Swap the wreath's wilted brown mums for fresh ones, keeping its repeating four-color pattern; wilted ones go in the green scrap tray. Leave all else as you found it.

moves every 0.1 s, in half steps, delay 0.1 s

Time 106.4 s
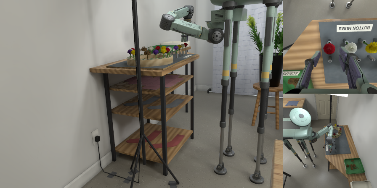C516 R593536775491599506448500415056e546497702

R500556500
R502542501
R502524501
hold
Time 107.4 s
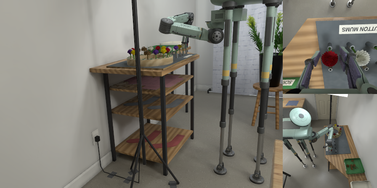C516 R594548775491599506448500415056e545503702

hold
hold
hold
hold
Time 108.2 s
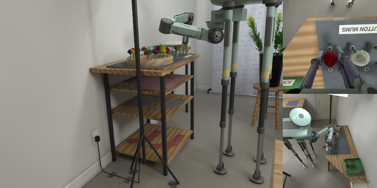C516 R594548775491599506448500415034e545503702

R500430500e512462501
R500406500e516450501
R500398500e518450502
R500404500e517454507
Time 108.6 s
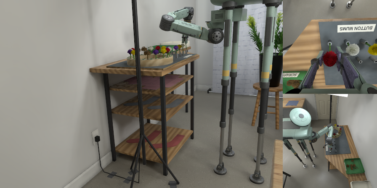C516 R594535775491599506448500415033e547496702

R500422500
R500446500
R500474500
hold
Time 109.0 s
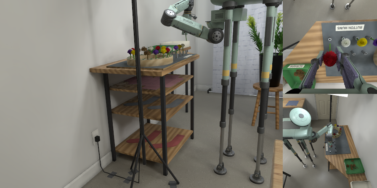C516 R594518775491599506448500415033e550489703

hold
hold
R485500480
R467500459e492514447
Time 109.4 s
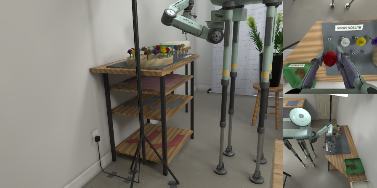C516 R594517775491599506448500415033e550488703

R446500433502498501500e501506402
R435500418e514496372
R427500408501500503500e524500360
R425500407501500503500e535502362
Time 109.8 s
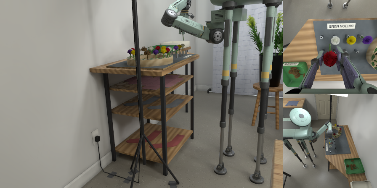C516 R584517764490599506449500414033e550489685

R425502407e548502368
R425500407501500503500e554506377
R426500405e562506385
R427500408501498503500e569502397
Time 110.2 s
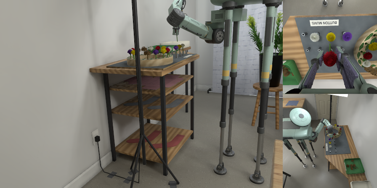C516 R568518744489599508448501414033e559491658

R425500407e568506409
R425500407499500504500e565510421
R425500407499500504500e562512433
R424500405e563504441
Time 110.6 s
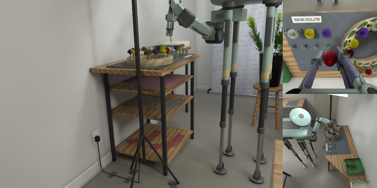C516 R553517726487599508449501414033e572493638

R425500407501498503500e558504452
R425498407e548508460
R426500409501500503500e547498469
R426500409499500504500e538500475
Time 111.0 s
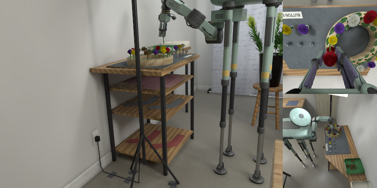C516 R538517706486599509449501414033e584495627

R425500407e522512481
R424500405499498504500e510522485
R424502408501498503500e514504490
R424500408501498503500e515490496
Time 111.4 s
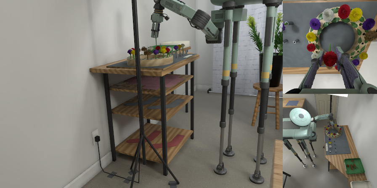C516 R523517687484598509449500414033e589497623

R424498408499500504500e504492501
R426500409499500504500e491504503
R424502408e480508508
R429502416501498503500e478506512
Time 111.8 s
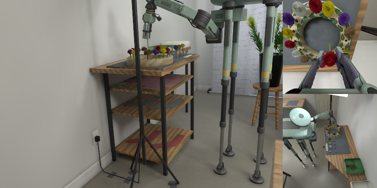C516 R507517668482598510450500414033e590496623

R442500432e477504513
R457500452499500504500e482504509
R478500478e492502504
hold
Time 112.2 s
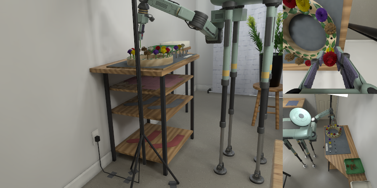C516 R496518653481598511450500413033e586497625

hold
hold
hold
hold
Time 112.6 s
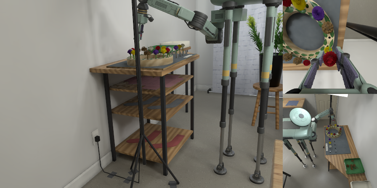C516 R494518653480597511450499413033e585497625

R499520502
R499544502
R499568502
R499574502e509536482
R502572501e511534483
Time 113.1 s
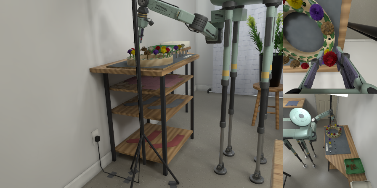C516 R494525653480597510450499413033e586502623

R503560499e509530487
R500552500e504528491
R500550500e507528490
R500544500e506524492
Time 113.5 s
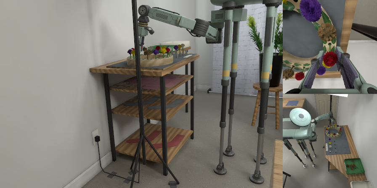C516 R494538653480597510450499413033e588508620

R501538498e504520493
R500522500
hold
hold
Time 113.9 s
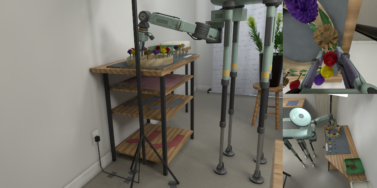C516 R494546653480597511450499413033e589512619

R500500500500500500523
hold
hold
hold
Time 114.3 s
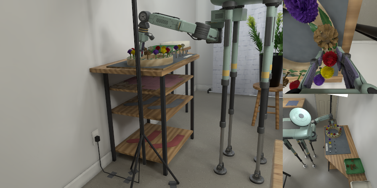C516 R495546653480597510450499413041e589512619

hold
hold
R500498500
R500480500
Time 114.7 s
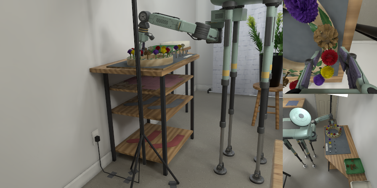C516 R494546653480597511450499413056e589512619

R500458500
R503436499
R509430497499498497500e498460511
R520442492497492493500e503454509
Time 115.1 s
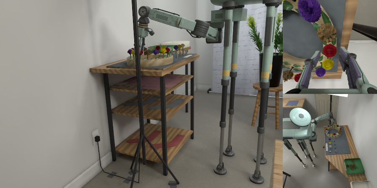C516 R495537653480597511450499413056e588509620

R531466487494484487500
R538488482492476480500
R541498482491474477500
R540502483493476478500
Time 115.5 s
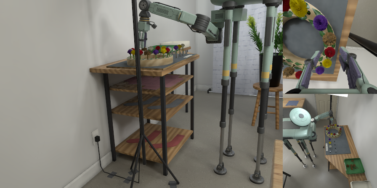C516 R501530650489599504461500408056e589501621

R534502485493480481500
R521502490496488488500
hold
hold
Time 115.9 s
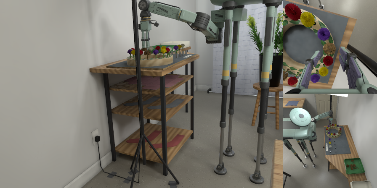C516 R507531647500600500472500404056e589499622

R500500500
R500504500e502494501
R500518500e508490498
R502536501e515490496
R502554501e513504492
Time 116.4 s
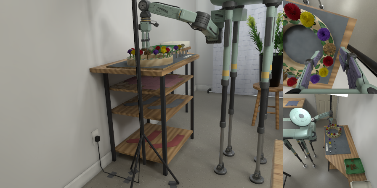C516 R507532648500600500472500404056e590498622

R501562503e507518490
R501556503
R502542501
R502524501
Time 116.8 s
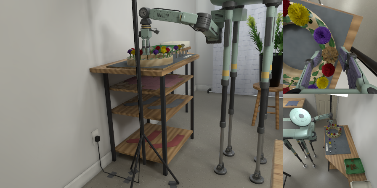C516 R507543648500600500472500404056e592500620

hold
hold
hold
R500498500500500500474
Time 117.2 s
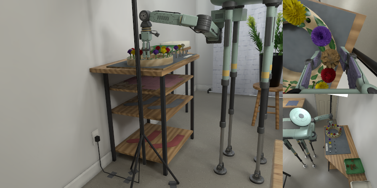C516 R507546648500600500472500404056e592502620

hold
hold
hold
hold
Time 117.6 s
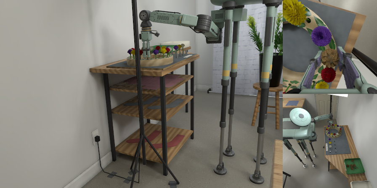C516 R507546648500600500472500404040e592502620

hold
hold
R500500500500500500492
R500490500
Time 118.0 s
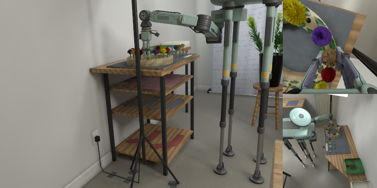C516 R507546648500600500472500404033e592502620

R500472500
R500446500
R500424500500500500508e496460517
R500408500500500500490e496452521
